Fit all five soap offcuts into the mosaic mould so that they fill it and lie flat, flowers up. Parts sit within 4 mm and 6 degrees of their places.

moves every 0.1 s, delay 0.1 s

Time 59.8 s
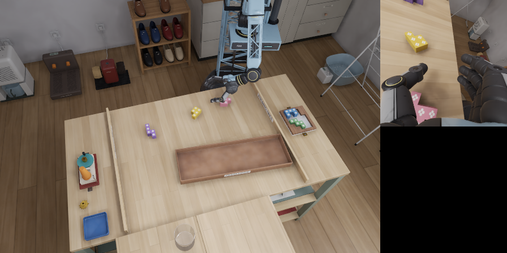C556 R534835539418557500480471593075t500449676i530548678m500548678r470549678e585704608

R526494494
R537496492
R540500491
R535503493
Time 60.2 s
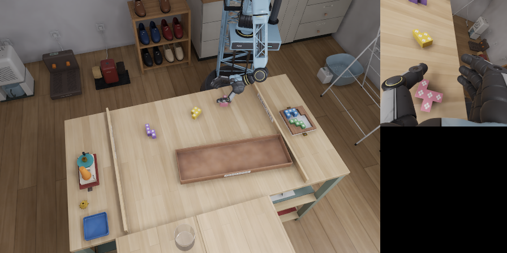C556 R545832536418558500480471594075t500449676i530548678m500548678r470549678e588704607

R526506495
R519508496e503503495
R511506497
R503504499
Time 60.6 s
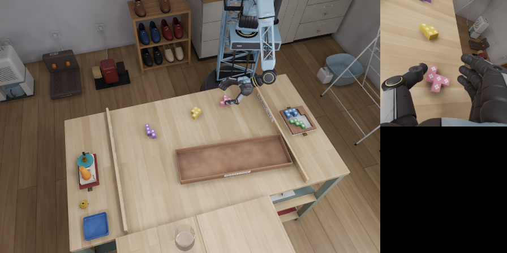C556 R555834534418557500480471593075t500449676i530548678m500548678r470549678e592706604

hold
hold
hold
R500506500500499500500
R500511500
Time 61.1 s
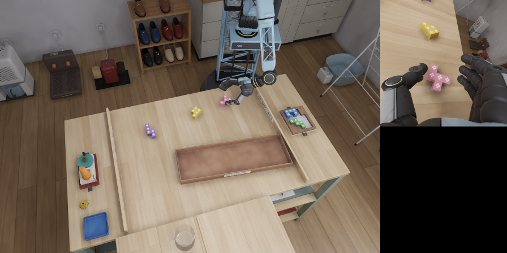C556 R555835534418557500480471593075t500449676i530548678m500548678r470549678e592706603

R500514500
R499514500
R500513500
R500513500t500502500i500498500m500498500r500498500
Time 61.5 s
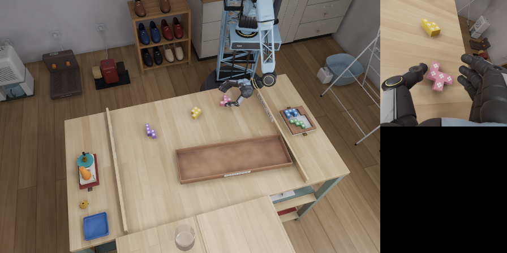C556 R555839534418557499479471593075t500449676i530548678m500548678r470549678e592708601

R500510500t500501500i500499500m500499500r500499500
R499507500t500505500i500498500m500498500r500498500
Rt500503500i500498500m500498500r500497500
R500502500t500503500r500498500
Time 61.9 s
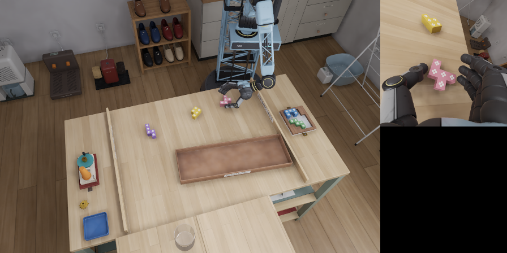C556 R555843534418557500479471593073t500451676i530547678m500547678r470548678e592710598

Rt500501500
Rt500504500i500496500m500496500r500496500
Rt500507500i500493500m500493500r500493500
Rt500510500i500490500m500490500r500490500
Rt500501500i500500501m500500501r500499500
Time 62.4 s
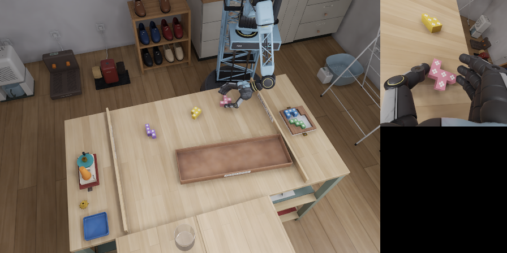C556 R555843534418557499479471593064t500455676i530543678m500543678r470543678e592711598

Rt500503499i500501500m500501500r500498499
Rt500506499i500501500m500501500r500496499
Rt500508498i500498499m500498499r500495499
Rt500509498i500496499m500496499r500492499
